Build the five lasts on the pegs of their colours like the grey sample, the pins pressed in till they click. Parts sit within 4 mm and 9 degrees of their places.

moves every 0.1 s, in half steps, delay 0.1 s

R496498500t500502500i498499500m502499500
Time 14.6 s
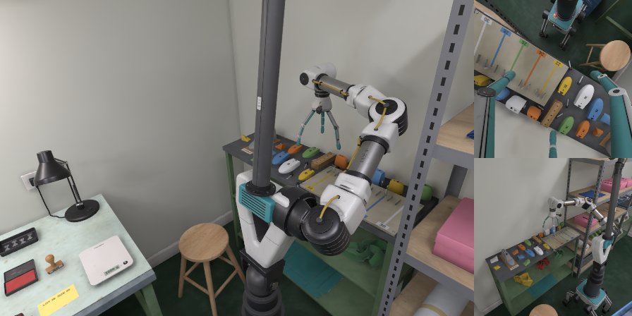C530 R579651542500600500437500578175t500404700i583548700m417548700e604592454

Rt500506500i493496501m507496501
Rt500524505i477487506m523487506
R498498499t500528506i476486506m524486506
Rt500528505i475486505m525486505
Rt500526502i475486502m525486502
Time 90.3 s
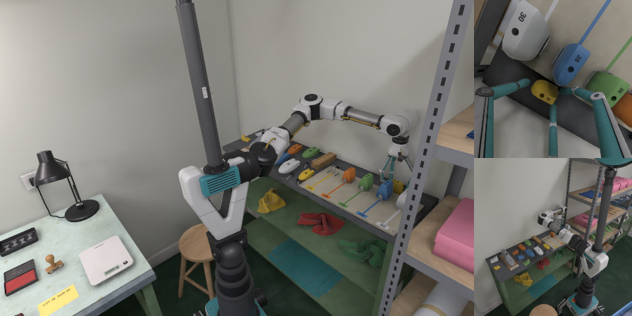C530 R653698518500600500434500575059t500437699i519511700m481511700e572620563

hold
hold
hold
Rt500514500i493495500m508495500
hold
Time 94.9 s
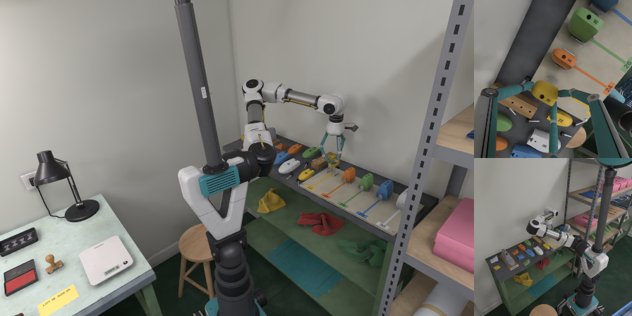C530 R598684551500600501423500436041t500448700i512509700m488509700e511603581

R499516497503502497500
R499524497
R499532497
R499540497
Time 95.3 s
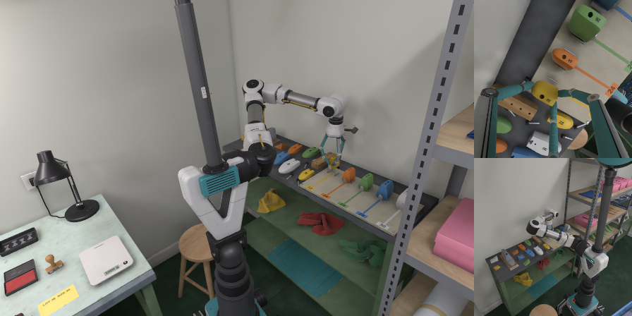C530 R598688551501600502423502437041t500448700i512509700m488509700e511604581

R500546496
R499542497
R499532497
hold
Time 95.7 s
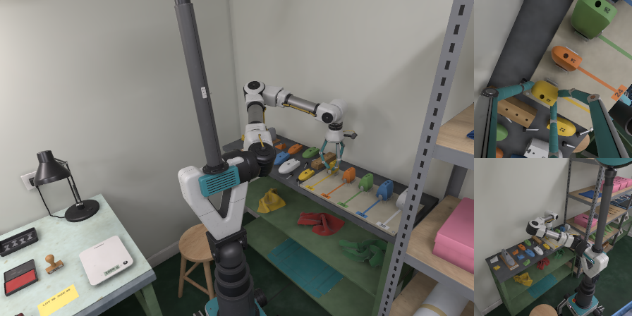C530 R598694551501600502422502437041t500448700i512509700m488509700e512606582

hold
R499500497
hold
hold
Rt500478499i510506500m490506500
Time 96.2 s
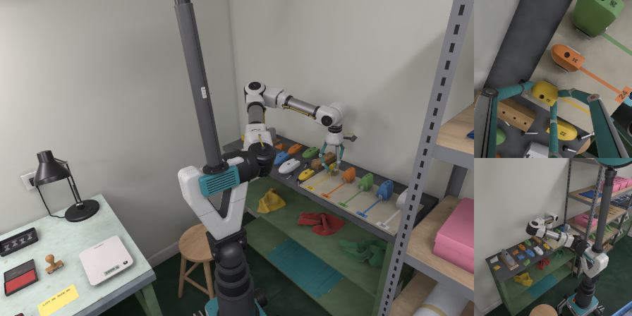C530 R598696551501600502422502437041t500448700i512509700m488509700e512606582

Rt500477498i511506499m489506499
Rt500477498i511507499m489507499
Rt500487499i505503500m495503500
Rt500499501i499498501m501499501
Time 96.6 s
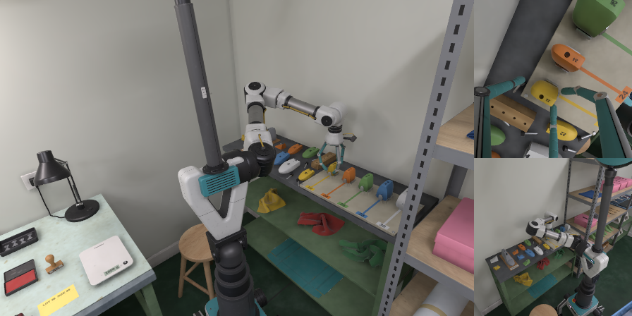C530 R598696551501600502422502437075t500423698i522515699m477515699e512606582

Rt500504501i497497501m503497501
Rt500506501i497497500
Ri498498500m502498500
Rt500502500
